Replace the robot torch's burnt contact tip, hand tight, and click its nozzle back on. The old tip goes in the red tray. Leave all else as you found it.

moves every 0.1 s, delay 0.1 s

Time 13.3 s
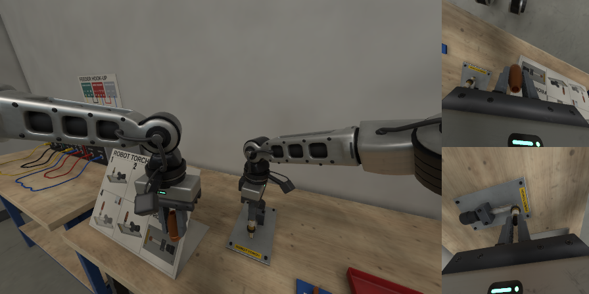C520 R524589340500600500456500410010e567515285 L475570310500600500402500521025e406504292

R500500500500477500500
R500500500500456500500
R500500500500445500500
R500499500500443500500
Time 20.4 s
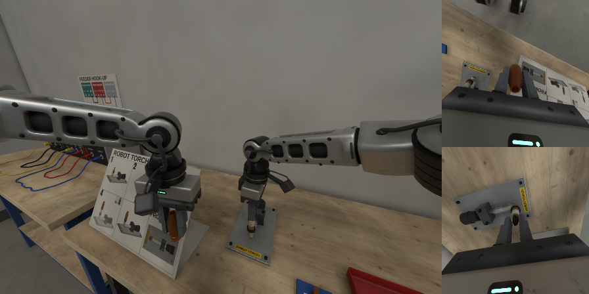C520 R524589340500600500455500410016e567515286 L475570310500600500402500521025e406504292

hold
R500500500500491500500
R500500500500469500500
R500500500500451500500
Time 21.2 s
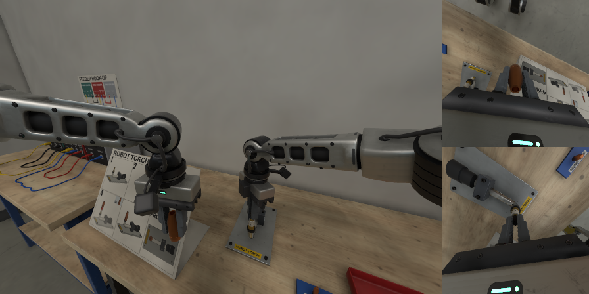C520 R524589340500600500544500410010e569519286 L475570310500600500402500521025e406504292

R500499499500443500500
R500499499500443500500
R500499499500443500500
R500499499500443500500e501503501
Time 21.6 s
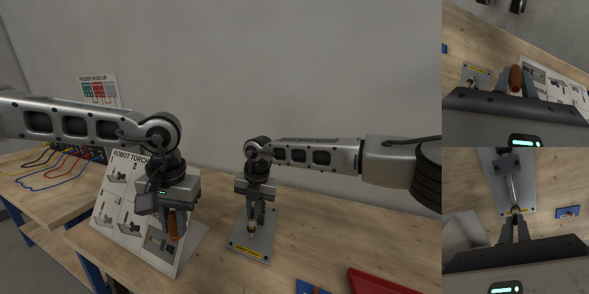C520 R524589340500600500596500473010e571522287 L475570310500600500402500521025e406504292

R500499499500443499500
R501499499500443499500
R501499499499443500500
R501499499499443500500
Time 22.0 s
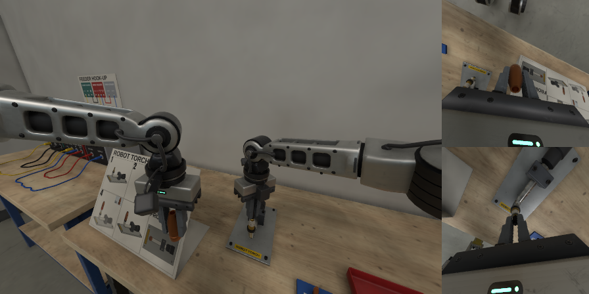C520 R524589340500600500585500553010e572524287 L475570310500600500402500521025e406504292

R501498499500443500500
R501498499500443499500
R501498499500443499500
R501498499500443500500
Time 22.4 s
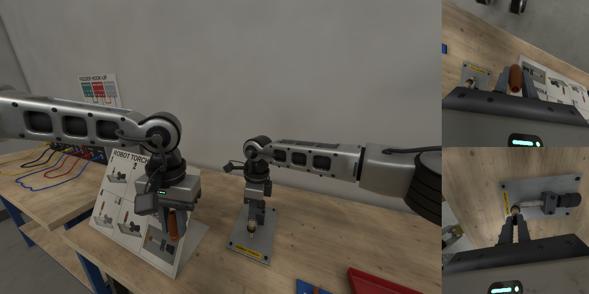C520 R524589340500600500518500598010e573527287 L475570310500600500402500521025e406504292

R501498499500443500500
R501498499500443499500
R501498500500443499500e499499500
R501498500500443500500
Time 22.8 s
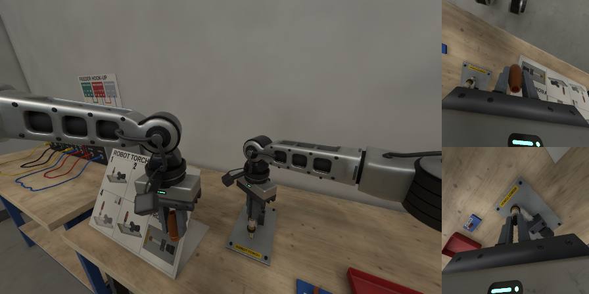C520 R524589340500600500439500579010e573529288 L475570310500600500402500521025e406504292

R501498500500443500500
R501498500500443499500
R501497500500443499500
R501497500500452500500
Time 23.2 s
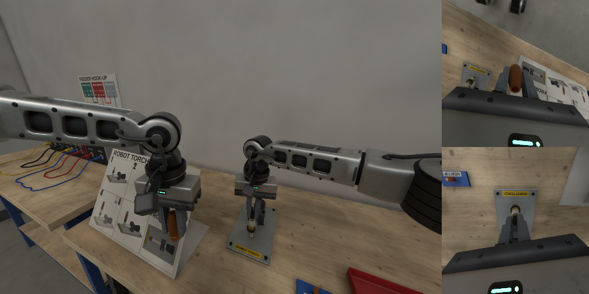C520 R524589340500600500400500507010e573530288 L475570310500600500402500521025e406504292

R501497500500473500500
hold
hold
R500500500500500500500
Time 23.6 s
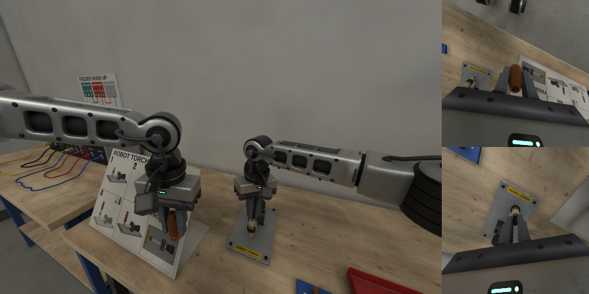C520 R524589340500600500404500473010e574531288 L475570310500600500402500521025e406504292

hold
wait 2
R500500500500500500514
R500500500500500500510
hold
